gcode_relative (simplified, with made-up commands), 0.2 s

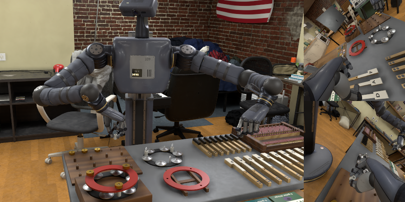R 405 -128 83, -1 0 -100, -24 97 0, 6, tips 15 35 124, 24 56 125, 6 58 125, -10 42 60, -22 40 54. L 559 385 132, 0 0 -100, -50 87 0, 31, tips 16 -15 107, 16 -79 108, 6 -44 74, -9 -40 66, -21 -39 59. Base. Camera 1655 -98 584, -96 9 -27, 9 100 3

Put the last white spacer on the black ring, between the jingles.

T1 G91 G1 X12.6 Y22.0 Z2.7 A-0.1 B0.2 C-7.8 S0.0
T2 G91 G1 X0.0 Y0.0 Z0.0 A0.0 B0.0 C0.0 S30.6
